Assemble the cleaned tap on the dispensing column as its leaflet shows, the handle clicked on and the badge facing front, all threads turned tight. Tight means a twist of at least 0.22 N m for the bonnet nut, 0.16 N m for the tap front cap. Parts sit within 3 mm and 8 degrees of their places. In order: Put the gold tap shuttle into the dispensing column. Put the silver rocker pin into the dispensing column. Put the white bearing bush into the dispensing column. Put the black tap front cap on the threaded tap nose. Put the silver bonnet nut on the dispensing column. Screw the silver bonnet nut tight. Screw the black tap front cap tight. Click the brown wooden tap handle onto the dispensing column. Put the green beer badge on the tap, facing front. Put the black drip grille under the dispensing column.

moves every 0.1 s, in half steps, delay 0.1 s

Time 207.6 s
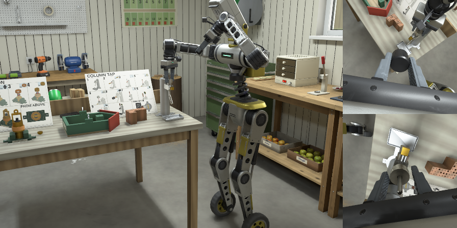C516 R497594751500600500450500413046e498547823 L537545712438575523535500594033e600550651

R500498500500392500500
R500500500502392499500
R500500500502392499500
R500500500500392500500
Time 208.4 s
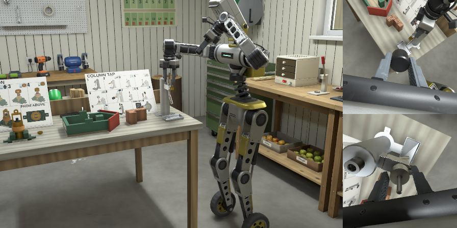C516 R497594751500600500590500456046e498549823 L537545712438575523535500594033e600550651

R500500500
R500500500500500500500
hold
R500500500500500500460
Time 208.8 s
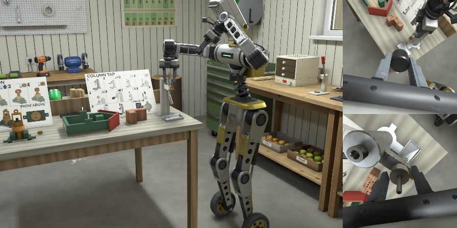C516 R497594751500600500596500473046e498549822 L537545712438575523535500594033e600550651

R500500500500500500460
R500500500500500500460
hold
R500500500500526500500
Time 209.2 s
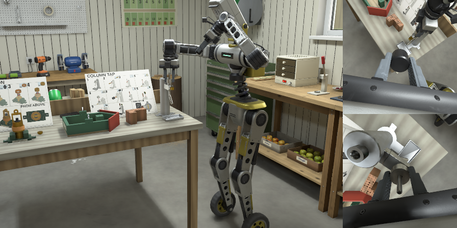C516 R497594751500600500596500473035e498549822 L537545712438575523535500594033e600550651

R500500500500568500500
R500500500500598500500
R500500500500608500500
R502500499500608500500e501488504
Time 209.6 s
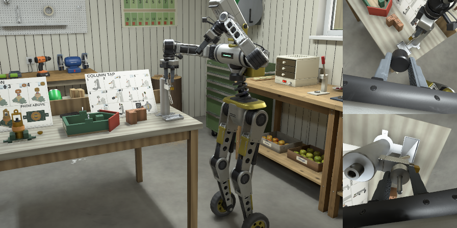C516 R497594751500600500569500427035e498549822 L537545712438575523535500594033e600550651

R502500499500608500500
R502500499500608500500
R502500499500608500500
R502500499501608502500
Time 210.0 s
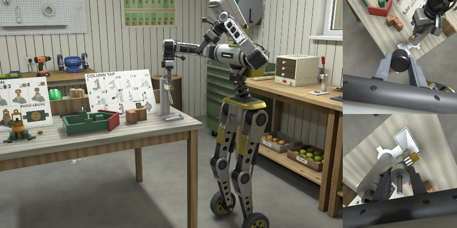C516 R497594751500600500494500400035e498547823 L537545712438575523535500594033e600550651

R502500499501608502500
R502500499500608500500
R501500497498608501500e502488499
R501500497498608501500
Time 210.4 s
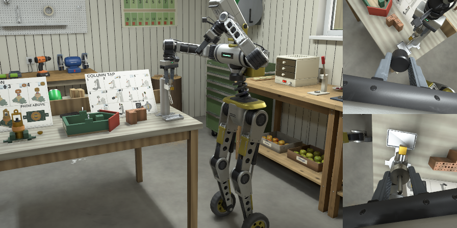C516 R497594751500600501423500436035e498546823 L537545712438575523535500594033e600550651

R501500497498608501500
R501500497498608501500
R501500497499608503500
R499500498501608502500
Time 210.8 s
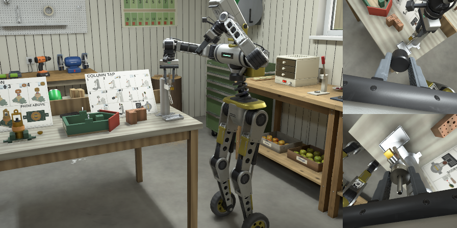C516 R497594751500600500401500512035e499545823 L537545712438575523535500594033e600550651

R499500498501608502500e503486501
R499500498499610503500
R499500498501610502500
R499500498501608502500
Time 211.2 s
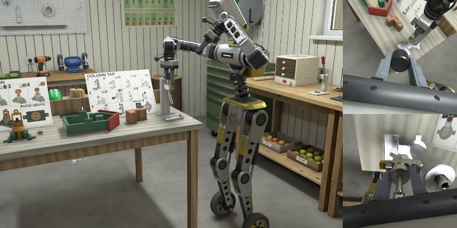C516 R497594751500600500441500581035e499542823 L537545712438575523535500594033e600550651

R499500498501608502500
R499500498500608500500e503486497
R499500498500608500500
R499500498500608500500
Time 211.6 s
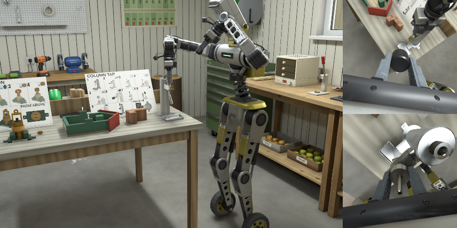C516 R497594751500600500518500598035e500540823 L537545712438575523535500594033e600550651

R500500500500608500500
R500500500500608500500
R500500500500610500500
R500500500500584500500
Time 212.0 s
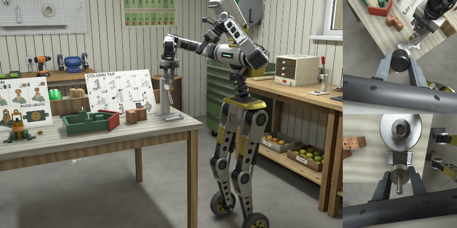C516 R497594751500600500584500554035e500538823 L537545712438575523535500594033e600550651

R500500500501540502500
hold
hold
R500500500500500500511
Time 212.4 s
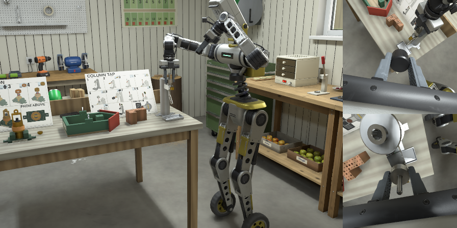C516 R497594751500600500596500528035e500537823 L537545712438575523535500594033e600550651

hold
hold
hold
R500500500500492500500
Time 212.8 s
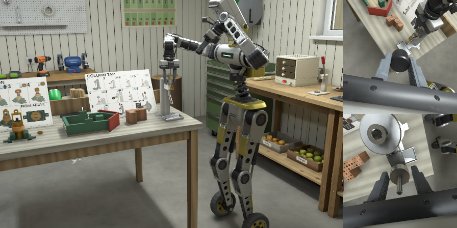C516 R497594751500600500596500528046e500537823 L537545712438575523535500594033e600550651

R500500500500454500500e500500500
R500500500500414500500
R500500500500396500500
R500502500500392500500
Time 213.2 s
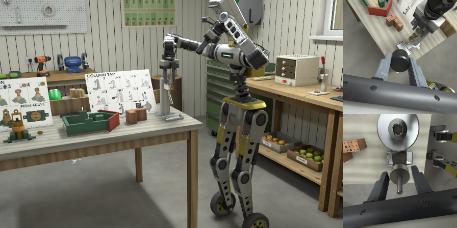C516 R497594751500600500575500566046e500538823 L537545712438575523535500594033e600550651

R500500500500392500500
R500500500500392500500
R500500500500392500500e499504498
R500502500500392500500
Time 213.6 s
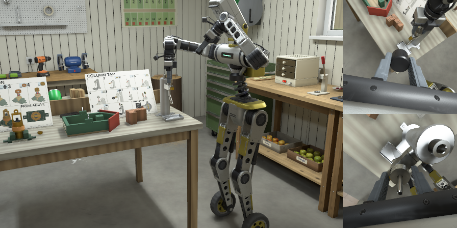C516 R497594751500600500503500600046e499541823 L537545712438575523535500594033e600550651

R500500500500392500500
R500500500500392500500
R500500500500392500500
R500500500500392500500
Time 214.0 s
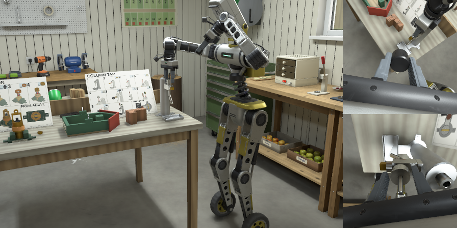C516 R497594751500600500429500571046e499543823 L537545712438575523535500594033e600550651

R500500500500392500500
R500500500500392500500e499502498
R500500500500392500500
R500500500500392500500
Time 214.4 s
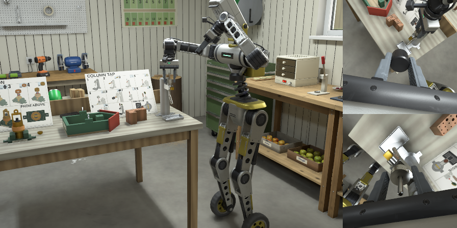C516 R497594751500600500400500497046e499544823 L537545712438575523535500594033e600550651

R500500500500392500500
R500500500500392500500
R500500500500392500500
R500500500502392499500
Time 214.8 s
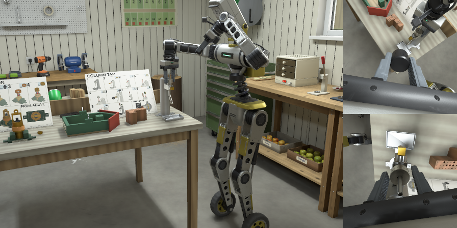C516 R497594751500600500434500425046e498546823 L537545712438575523535500594033e600550651

R498500501502392499500e500500500
R500500500500392500500
R500500500500392500500
R500500500500392500500
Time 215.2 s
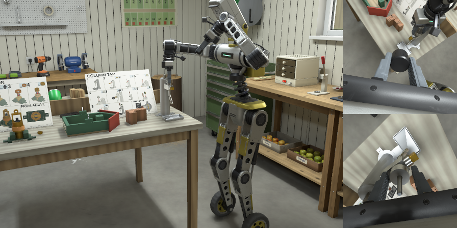C516 R497594751500600500509500400046e498547823 L537545712438575523535500594033e600550651

R500500500500392500500
R500502500500392500500
R500500500500392500500
R500500500500398500500
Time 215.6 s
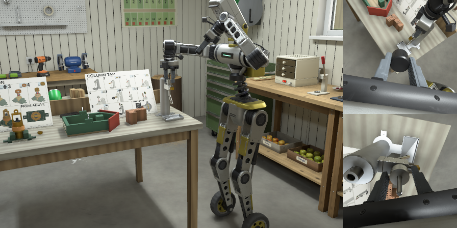C516 R497594751500600500579500439046e498549823 L537545712438575523535500594033e600550651

R500500500500436500500
hold
hold
hold
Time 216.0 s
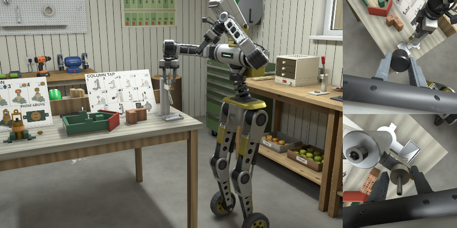C516 R497594751500600500596500473046e498550823 L537545712438575523535500594033e600550651

R500500500500500500460
R500500500500500500460
R500500500500500500490
R500500500500500500490
R500500500500524500490e501488497
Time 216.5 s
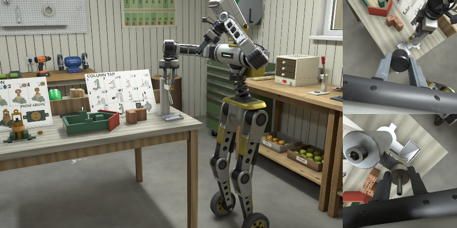C516 R497594751500600500596500473035e498550823 L537545712438575523535500594033e600550651

R500500500500568500500
R500500500500600500500
R500500500500610500500
R500500500500610500500
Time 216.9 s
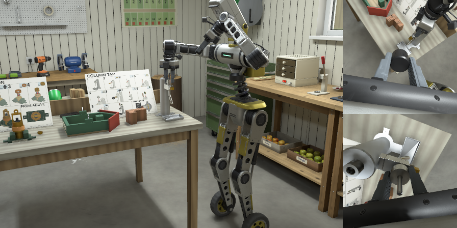C516 R497594751500600500576500434035e498549823 L537545712438575523535500594033e600550651

R502500499500610500500
R502500499500610500500
R502500499500608500500
R502500499500608500500e502488499
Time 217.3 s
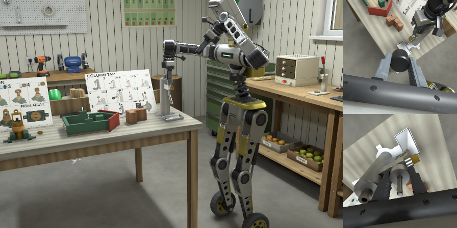C516 R497594751500600500502500400035e498548823 L537545712438575523535500594033e600550651

R502500499500610500500
R502500499500610500500
R502500499500610500500
R501500497500610500500
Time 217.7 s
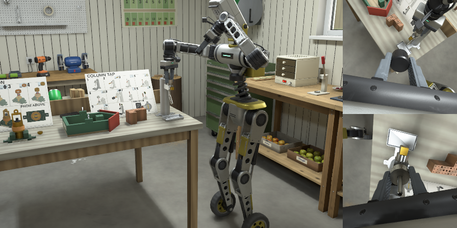C516 R497594751500600500428500430035e498546823 L537545712438575523535500594033e600550651

R501500497500610500500
R501500497500610500500e502486499
R499500498500610500500
R499500498500610500500
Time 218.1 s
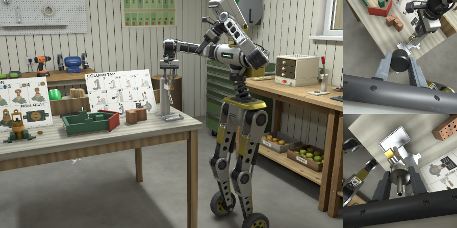C516 R497595751500600500400500506035e499545823 L537545712438575523535500594033e600550651

R499500498501610502500
R499500498501610502500
R499500498501610502500
R499500498501610502500
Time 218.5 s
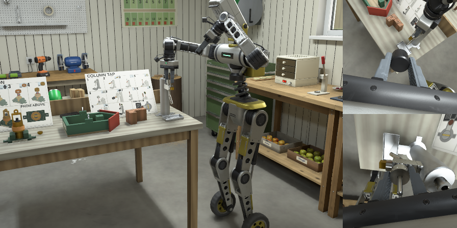C516 R497595751500600500437500577035e499543823 L537545712438575523535500594033e601550651

R500500500501610502500e504484499
R502500499500586500500
R502500499500544500500
hold
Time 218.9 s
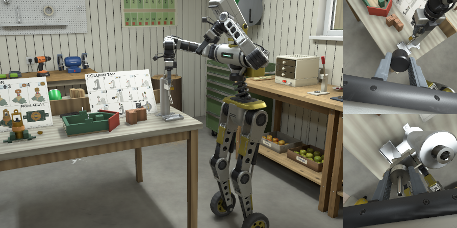C516 R497595751500600500505500600035e499541823 L537545712438575523535500594033e600550651

hold
R499500498500502500517
hold
hold
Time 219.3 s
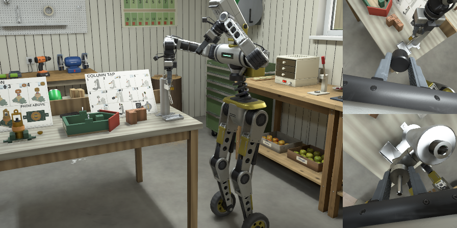C516 R497595751500600500511500599035e500541823 L537545712438575523535500594033e600550651

hold
R501494502
R501468502
R500438500
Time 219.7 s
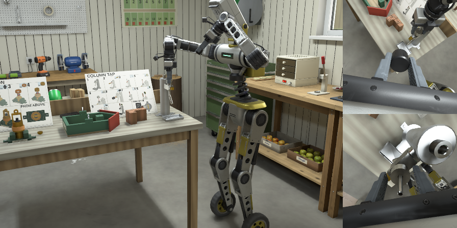C516 R497594751500600500512500599052e500540823 L537545712438575523535500594033e600550651

R500416500499496503500
R503412501498490505500
R508432503495482508500
R510458505491472514500
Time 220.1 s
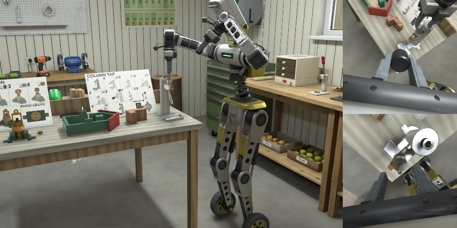C516 R497578751498600499508501600052e501534823 L537545712438575523535500594033e600550651

R510474505489468515500
R510476505489466515500
R512476504489466515500
R512476504489468517500
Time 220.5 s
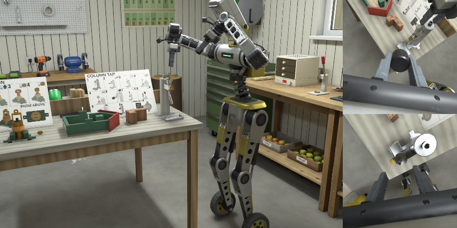C516 R500570752489599489485509598052e503531828 L537545712438575523535500594033e600550651

R515474505489468517500
R515474505491468514500
R512474504491466514500
R514476503489466515500e508498531
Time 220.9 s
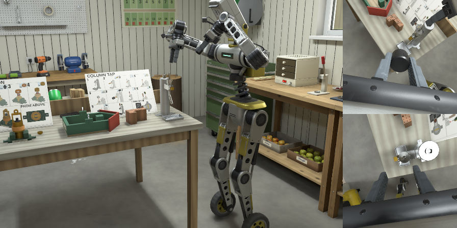C516 R503565753480596478460513591052e504531834 L537545712438575523535500594033e600550651

R514476503489468515500
R514474503489468515500
R514474503489468515500
R514474503489468515500
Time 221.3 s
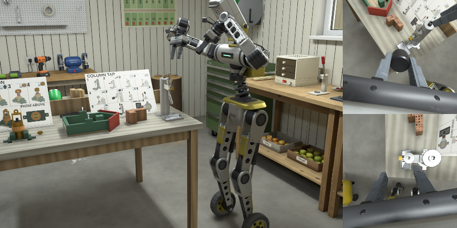C516 R506559754477590464437514576052e505531841 L537545712438575523535500594033e600550651

R517474504489466517500
R517474504489466517500
R517474504491468514500
R517474504491468514500
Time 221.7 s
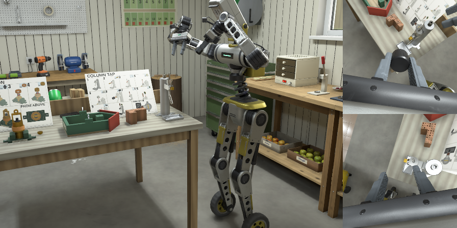C516 R509553755476584451418510557052e507533847 L537545712438575523535500594033e600550651

R516474502489466515500
R517476504489468515500
R514480503492474512500
R510484503495480508500
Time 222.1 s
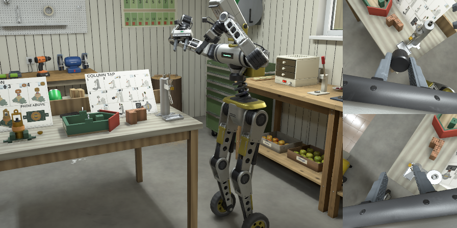C516 R513548756480577439406503534052e508536852 L537545712438575523535500594033e600550651

R505492502497490503500
R503498501498496501500
hold
hold
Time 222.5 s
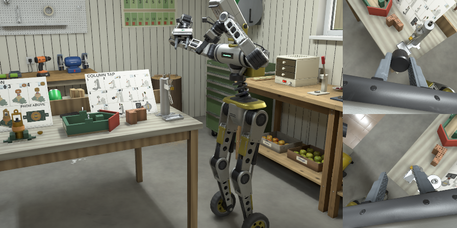C516 R514545756483574435403500525052e509537854 L537545712438575523535500594033e600550651

L497510503509498495500
L491522505517496489500
L486532508525494486500
L484536508530492482500
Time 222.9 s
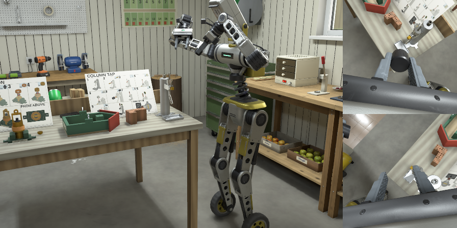C516 R514545756483574435403500525052e509537854 L536547712440576527534493594033e600551651

L485536510530490482500
L485536510530492482500
L485536510530492482500
L485536510530492482500
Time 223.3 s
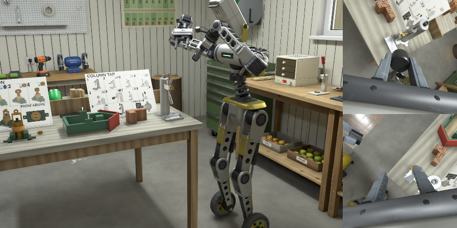C516 R514545756483574435403500525052e509537854 L533555715448576541525468591033e600558651

L485536510530492482500
L485536510530492482500
L485536510531492481500
L485534510531492481500
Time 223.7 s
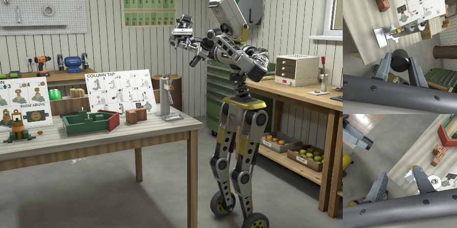C516 R514545756483574435403500525052e509537854 L529563717456571554513445583033e601566651

L484534508530492482500
L484534508530492482500
L483534511530492482500
L483532511530492482500
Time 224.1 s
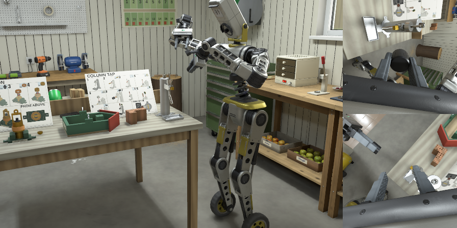C516 R514545756483574435403500525052e509537854 L526571719462563568500427568033e602573652

L484532508530492482500
L484534508530490482500
L482534509530490482500
L482532509530492482500
